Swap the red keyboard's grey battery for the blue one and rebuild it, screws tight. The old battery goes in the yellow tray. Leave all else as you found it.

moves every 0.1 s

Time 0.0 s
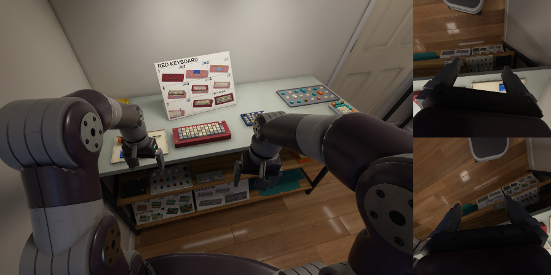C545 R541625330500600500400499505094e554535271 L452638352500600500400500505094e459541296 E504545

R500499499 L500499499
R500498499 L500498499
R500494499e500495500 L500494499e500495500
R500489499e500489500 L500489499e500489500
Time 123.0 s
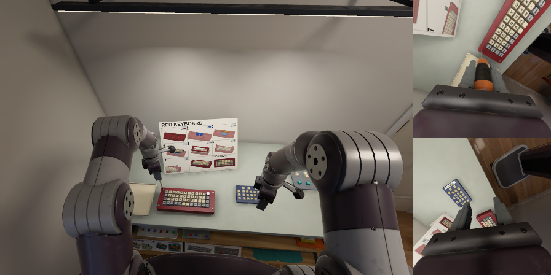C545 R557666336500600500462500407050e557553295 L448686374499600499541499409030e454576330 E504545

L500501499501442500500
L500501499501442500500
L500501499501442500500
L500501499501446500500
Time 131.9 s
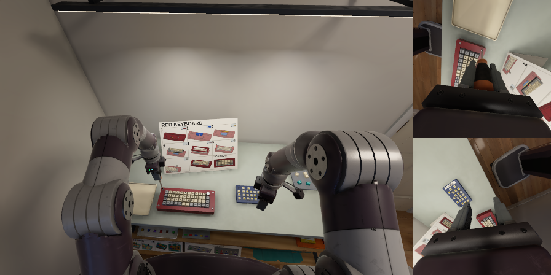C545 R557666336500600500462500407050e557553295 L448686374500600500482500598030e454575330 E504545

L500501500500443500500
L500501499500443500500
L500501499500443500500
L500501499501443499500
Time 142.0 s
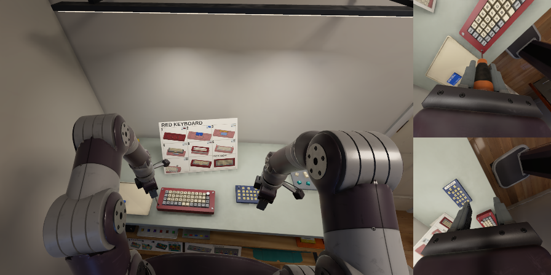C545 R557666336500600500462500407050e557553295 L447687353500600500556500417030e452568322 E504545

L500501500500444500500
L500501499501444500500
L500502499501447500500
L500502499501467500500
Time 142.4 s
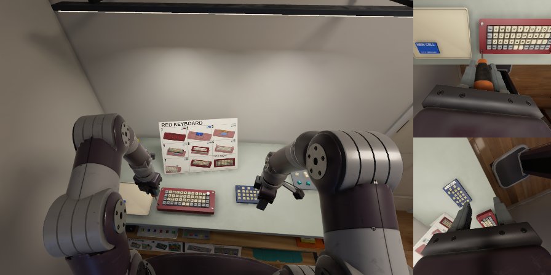C545 R557666336500600500462500407050e557553295 L447687353500600500599500486030e453568322 E504545

hold
L500502499500498500500
hold
hold
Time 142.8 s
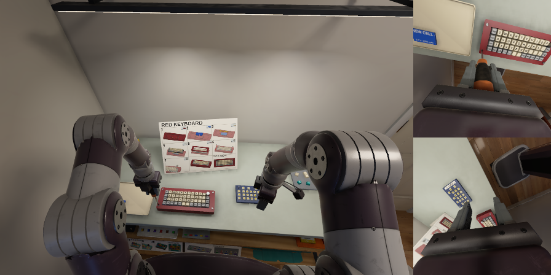C545 R557666336500600500462500407050e557553295 L447687353500600500600500496030e453568322 E504545

L500497499
L500493499501504500500
L500493499501524500500
L500496498500546500500
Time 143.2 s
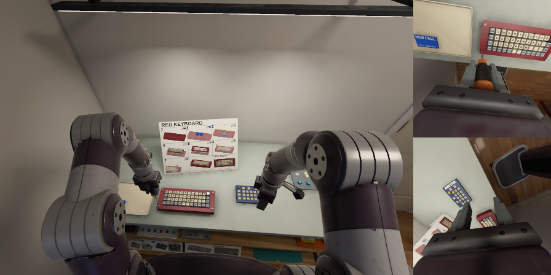C545 R557666336500600500462500407050e557553294 L447685353500600500598500480030e453566320 E504545

L501498499500555500500
L501499499500556500500
L500500499500557500500
L500499499500557500500
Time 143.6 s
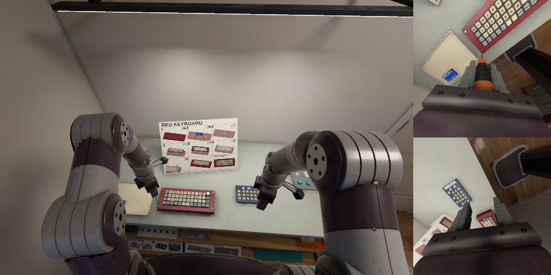C545 R557666336500600500462500407050e557553295 L447685353500600500549500413030e453566320 E504545

L500499499500557500500
L500499499500557500500
L500499499500557500500
L500499499500557500500
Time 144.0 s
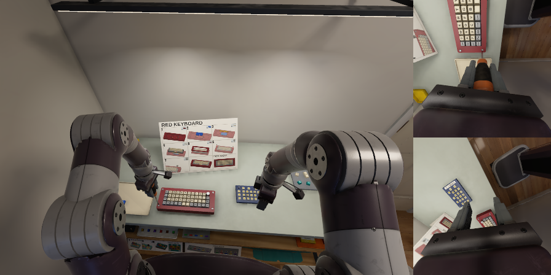C545 R557666336500600500462500407050e557553295 L447685353500600500465500406030e453566320 E504545

L500499499500557500500
L500499499500557500500
L500499499500557500500
L501499499500557500500
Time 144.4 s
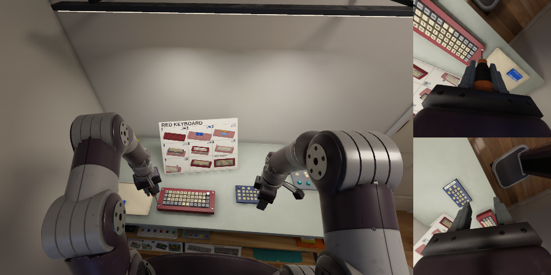C545 R557666336500600500462500407050e557553295 L447685353500600500406500467030e453566321 E504545

L501499498500557500500
L500499498500557500500
L500499499500557500500
L500499499500557500500
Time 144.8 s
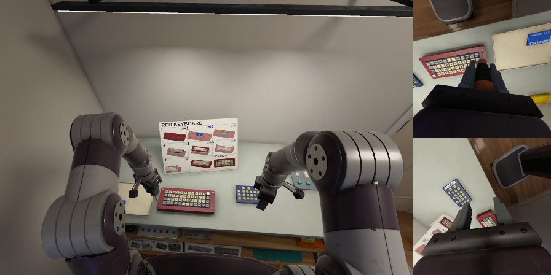C545 R557666336500600500462500407050e557553295 L447685353500600500414501551030e453566321 E504545

L500499499501557500500
L500499499501557500500
L500499499500557501500
L501500499500553501500
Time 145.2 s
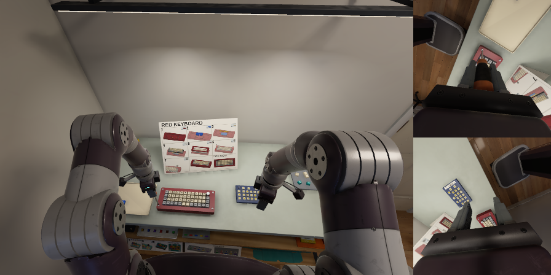C545 R557666336500600500462500407050e557553295 L447685353500600500484500599030e453566321 E504545

L501503499500532500500
L500507499500507500500
L500505499501478500500
L500502499501454500500
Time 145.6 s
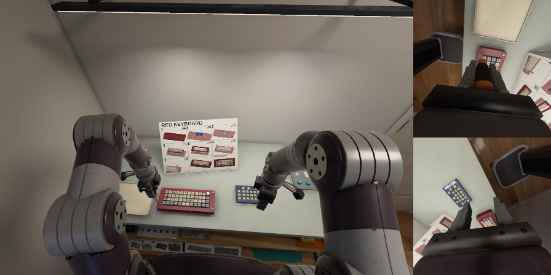C545 R557666336500600500462500407050e557553295 L447687353499600500498500600030e453568322 E504545

L500502499500444499500
L500502500500442499500
L500502499500442500500
L500502499500442500500
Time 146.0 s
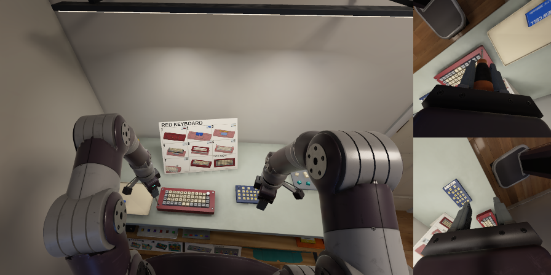C545 R557666336500600500462500407050e557553295 L447687353500600500423500564030e453568322 E504545

L500502499501442500500
L500502499501442500500
L500502499501442499500
L500502499500442499500
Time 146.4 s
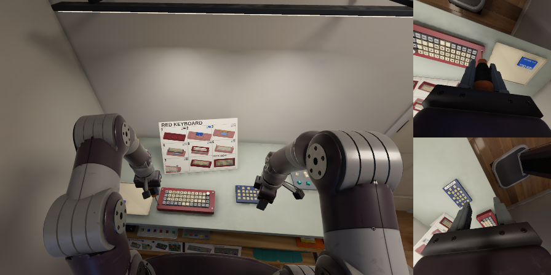C545 R557666337500600500462500407050e557553295 L447687353500600500402500482030e453568322 E504545

L500502499500442500500
L501502499500442500500
L500502499501442500500
L500502499501442500500
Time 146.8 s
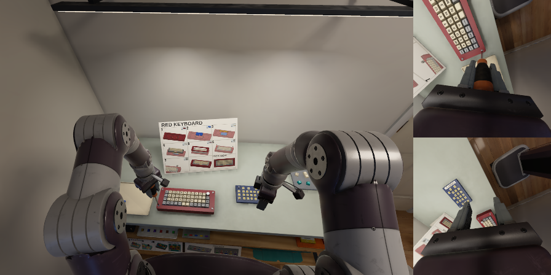C545 R557666336500600500462500407050e557553295 L447687353499600499450499413030e453568322 E504545

L500502499501441499500
L500502499501442500500
L500502499501442500500
L500502499501442500500
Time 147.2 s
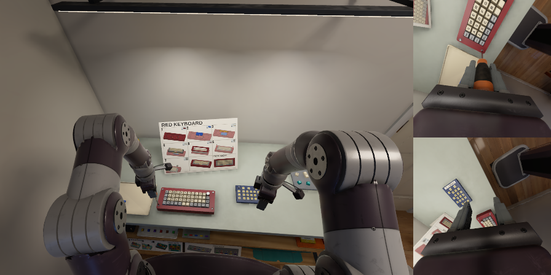C545 R557666336500600500462500407050e557553295 L447687353500600500534500406030e453568322 E504545

L500502499501442500500
L500502499501442500500
L500502499500442500500
L500502499500445500500
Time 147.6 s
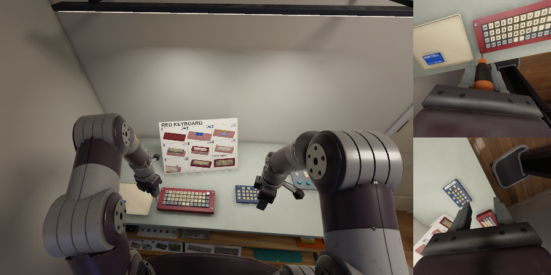C545 R557666336500600500462500407050e557553295 L447687353500600500594500466030e453568322 E504545

L500502499501466500500
L500502499501488500500
hold
hold
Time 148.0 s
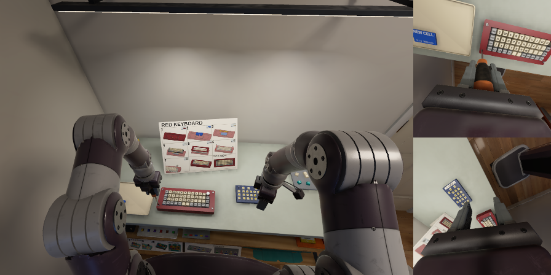C545 R557666337500600500462500407050e557553295 L447687353500600500600500495030e453568322 E504545

L500497499
L500494499500503500500
L500494499500523500500
L501496499500545500500
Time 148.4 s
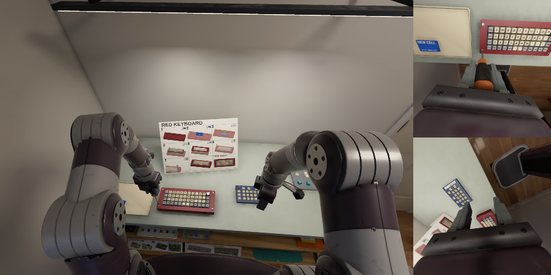C545 R557666336500600500462500407050e557553295 L447685353500600500596500471030e453566320 E504545

L501498499500555500500
L500499499500557500500
L500499499500557500500
L500499499500557500500
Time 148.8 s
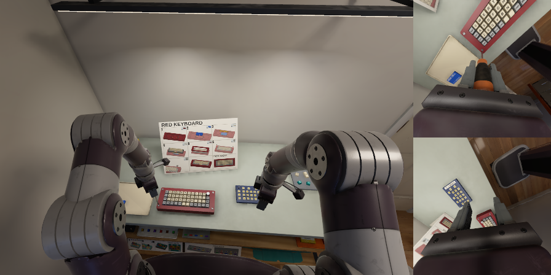C545 R557666336500600500462500407050e557553295 L447685353500600500539500408030e453566320 E504545

L500499498500557500500
L500499498500557500500
L500499499500557500500
L500499499499557500500
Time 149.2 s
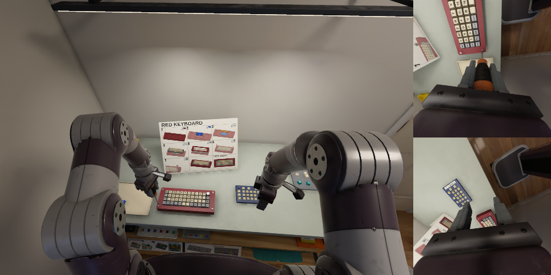C545 R557666336500600500462500407050e557553295 L447685353500600500455500411030e453566320 E504545

L500499499499557500500
L500499499500557500500
L500499499500557500500
L501499499500557500500
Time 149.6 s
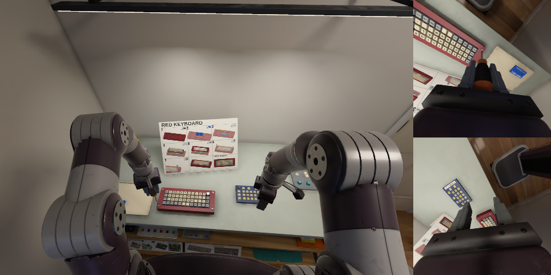C545 R557666336500600500462500407050e557553295 L447685353500600500403500477030e453566321 E504545

L501499499500557500500
L500499498500557500500
L500499498500557500500
L500499499500557500500
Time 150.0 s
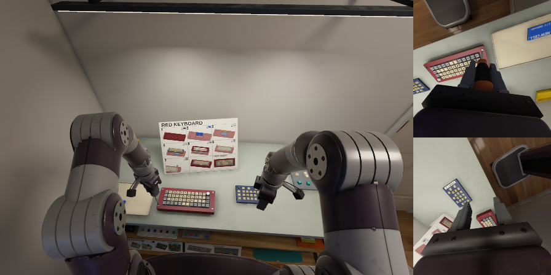C545 R557666336500600500462500407050e557553295 L447685353500600500420500560030e453566321 E504545

L500499499500557500500
L500499499500557500500
L500499499500557500500
L501500499501553500500
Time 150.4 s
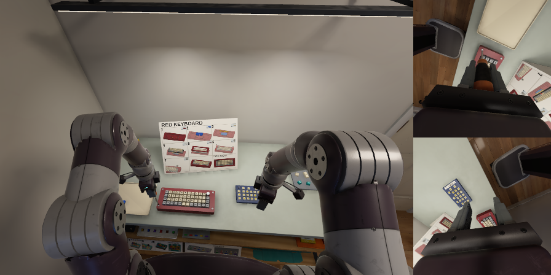C545 R557666336500600500462500407050e557553295 L447685353500600500494500600030e453566321 E504545

L501504499501533500500
L500507499500507500500
L500504499500477500500
L500502499500454500500
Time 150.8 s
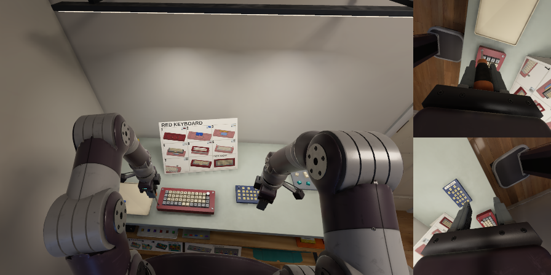C545 R557666336500600500462500407050e557553295 L447687353500600500488500599030e453567322 E504545

L500502499500444500500
L500502499500442500500
L500502499500442500500
L500502499500442500500
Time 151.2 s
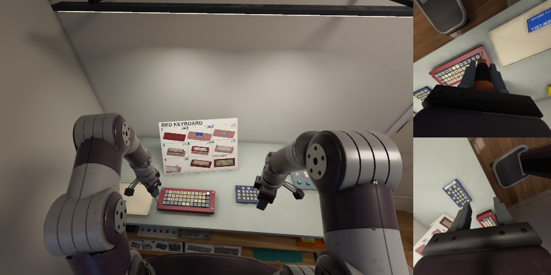C545 R557666336500600500462500407050e557553295 L447687353499600500416500555030e453567322 E504545

L500502499500442499500
L500502498501442499500
L500502498500442500500
L500502499500442500500
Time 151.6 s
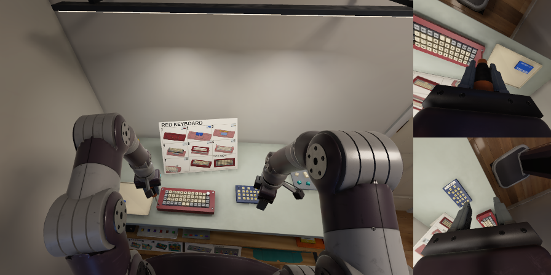C545 R557666336500600500462500407050e557553295 L447686353499600500404499471030e453567322 E504545

L500502499500442499500
L500502499500442499500
L501502499500442500500
L501502498501442500500
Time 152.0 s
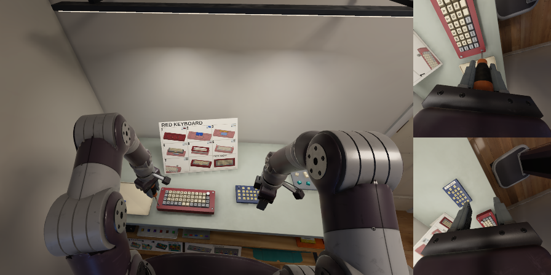C545 R557666336500600500462500407050e557553295 L447686353499600500460499408030e453567322 E504545

L501502498501442499500
L500502499501442499500
L500502499500442499500
L501502499500442499500
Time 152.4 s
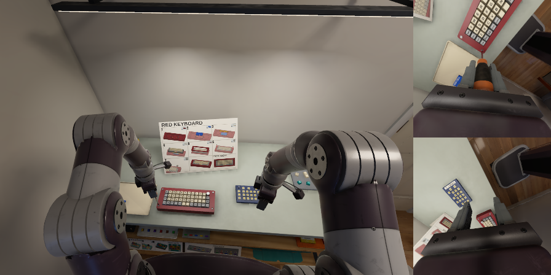C545 R557666336500600500462500407050e557553295 L447686353500600500545500410030e453567322 E504545

L501502499501442500500
L501502499501442500500
L500502499501442499500
L500502499501446499500
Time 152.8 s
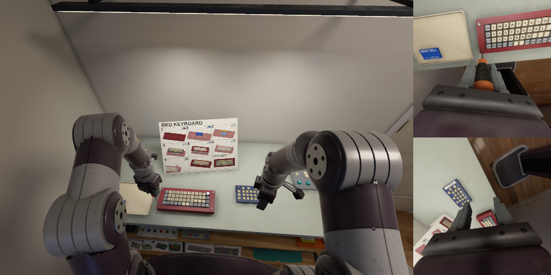C545 R557666337500600500462500407050e557553295 L447686353500600500597500476030e453567322 E504545

L500502500500466500500
L501502500500487500500
hold
L500502499
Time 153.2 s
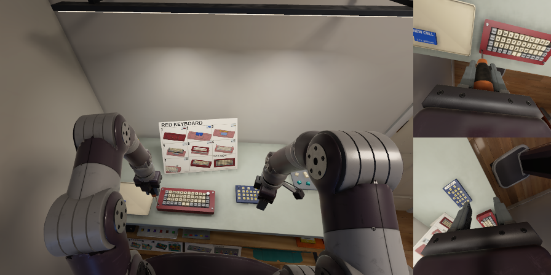C545 R557666336500600500462500407050e557553295 L447686353499600500600501496030e453567322 E504545

L500501499
L500497499
L500494499500504500500
L500493499500524500500
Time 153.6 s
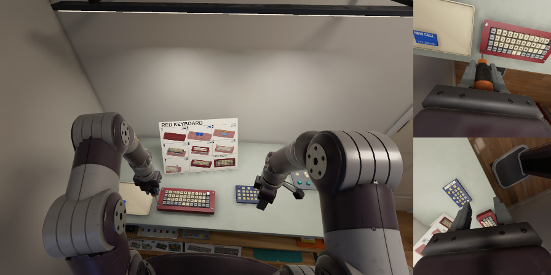C545 R557666336500600500462500407050e557553295 L447685353500600500599500488030e453566321 E504545

L501496498500545500500
L500499498500554500500
L500499499500557500500
L500499500500557499500
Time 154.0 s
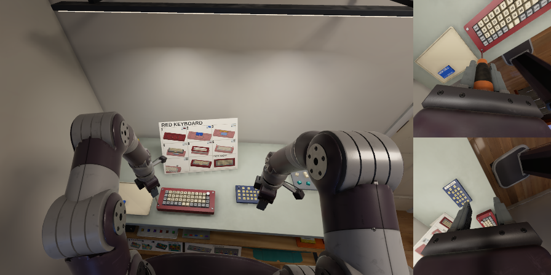C545 R557666336500600500462500407050e557553295 L447685353500600500558500419030e453566321 E504545

L500499500500557499500
L500499499500557500500
L500499499500557500500
L500499499500557500500
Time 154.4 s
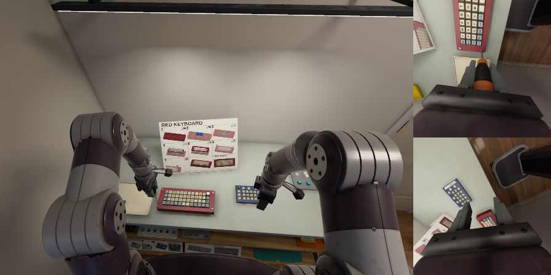C545 R557666336500600500462500407050e557553295 L447685353500600500475500403030e453566321 E504545

L500499499500557500500
L500499499500557500500
L500499499500557500500
L501499499500557500500
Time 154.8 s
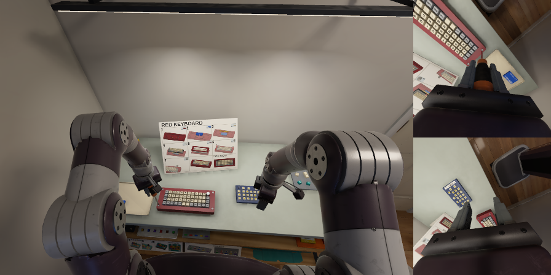C545 R557666336500600500462500407050e557553295 L447685353500600500410500457030e453566321 E504545

L501499499500557500500
L500499499500557500500
L500499499500557500500
L500499499500557500500
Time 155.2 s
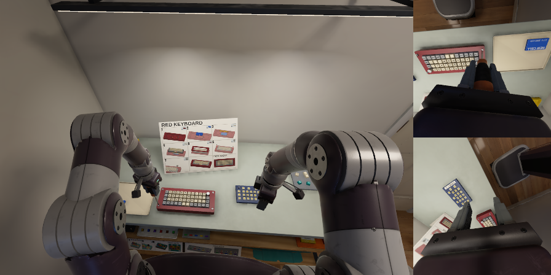C545 R557666336500600500462500407050e557553295 L447685353500600500409500541030e453566321 E504545

L500499499500557500500
L500499499500557500500
L501499498501557500500
L501498498501557500500
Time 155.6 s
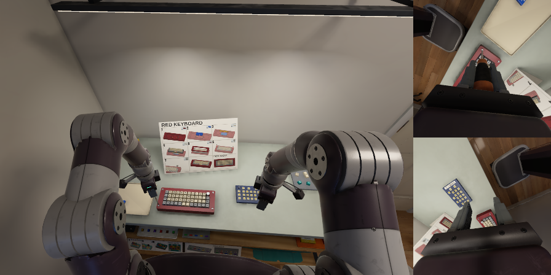C545 R557666336500600500462500407050e557553295 L447685353500600500473500596030e453566321 E504545

L500499499500553500500
L500504499500533500500
L500507499500507500500
L500504499500477500500
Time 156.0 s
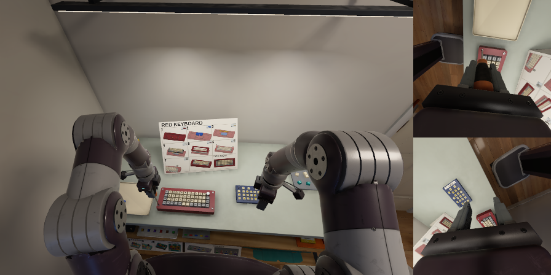C545 R557666336500600500462500407050e557553295 L447686353500600500506500600030e453567322 E504545

L500502499501454500500
L500502499501444500500
L500502499500442500500
L500502500500442500500
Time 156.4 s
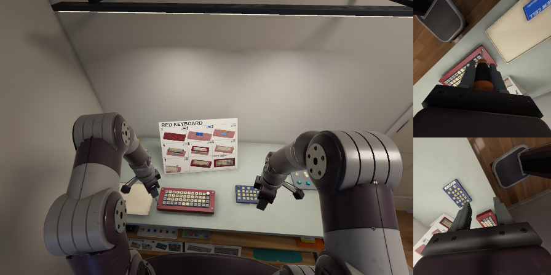C545 R557666337500600500462500407050e557553295 L447686353500600500430500572030e453567322 E504545

L500502499500442500500
L500502499500442500500
L499502498500443500500
L499502498500442500500
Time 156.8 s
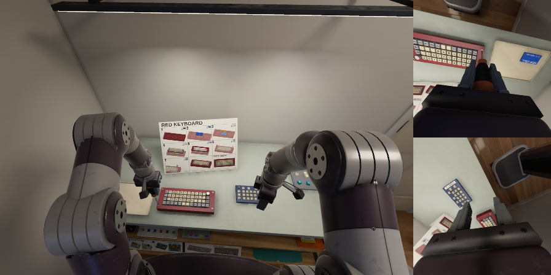C545 R557666336500600500462500407050e557553295 L447686353500600500400500493030e453567322 E504545

L500502498500442500500
L500502498500442500500
L500502498500442500500
L500502498500442499500
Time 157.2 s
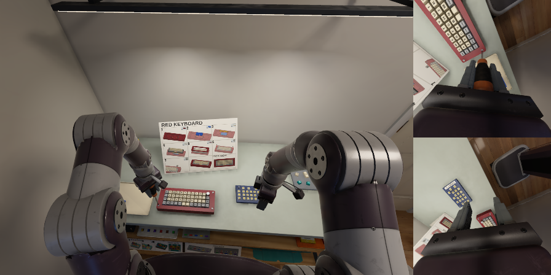C545 R557666336500600500462500407050e557553295 L447686353499600500441499419030e453567322 E504545

L500502498501442499500
L501502498500442500500
L501502499500442500500
L501502498501442499500
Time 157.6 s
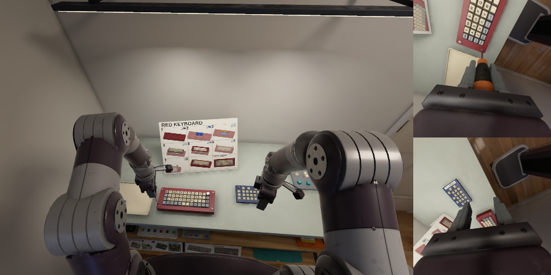C545 R557666336500600500462500407050e557553295 L447686353499600500524500403030e453567322 E504545

L500502498501442499500
L500502499500442499500
L501502499500442500500
L501502499501442500500
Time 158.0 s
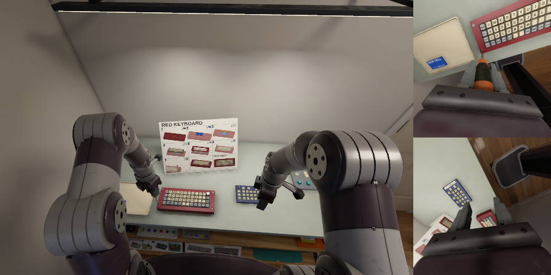C545 R557666336500600500462500407050e557553295 L447686353499600499590500456030e453567322 E504545

L501502499501446500500
L501502499501466499500
L500502499501488499500
hold
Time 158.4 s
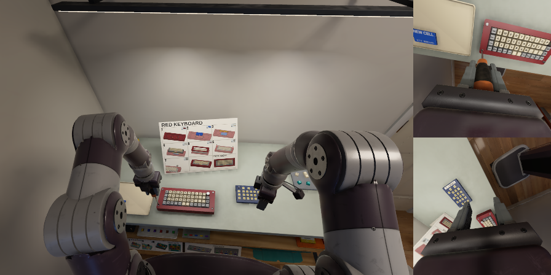C545 R557666337500600500462500407050e557553295 L447686353500600500600500495030e453567322 E504545

L501502500500499500500
hold
hold
L500497499
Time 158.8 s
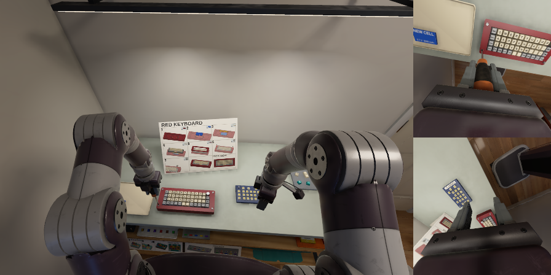C545 R557666336500600500462500407050e557553295 L447686353499600499600501495030e453567322 E504545

L500493499501503499500
L500493499501524499500
L500497498500546500500
L500499498500555500500
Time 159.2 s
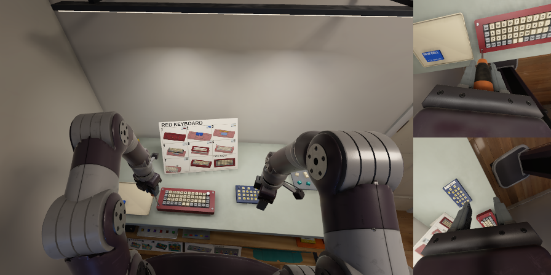C545 R557666336500600500462500407050e557553295 L447685353500600500587500451030e453566321 E504545

L500499499500556500500
L500499500500557500500
L500499500500557500500
L500499499500557500500
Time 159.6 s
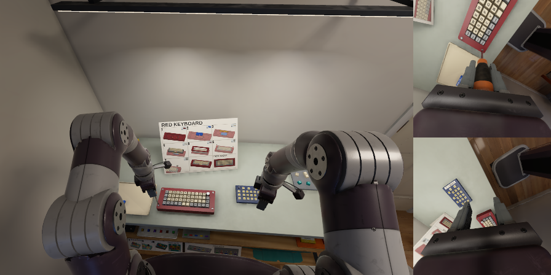C545 R557666336500600500462500407050e557553295 L447685353500600500519500402030e453566321 E504545

L500499499500557500500
L501499499500557500500
L501499499500557500500
L500499499500557500500
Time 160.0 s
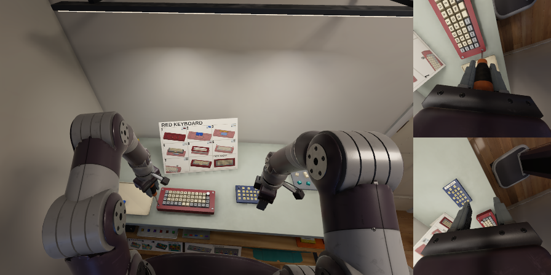C545 R557666336500600500462500407050e557553295 L447685353500600500437500423030e453566321 E504545

L500499499500557500500
L501499499500557500500
L501499499500557500500
L500499499500557500500
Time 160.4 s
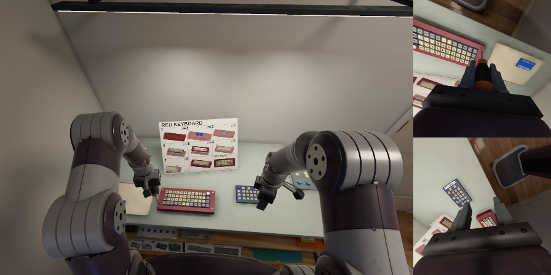C545 R557666336500600500462500407050e557553295 L447685353500600500400500499030e453566321 E504545

L500499499500557500500
L500499499500557500500
L500499498500557500500
L501499498500557500500
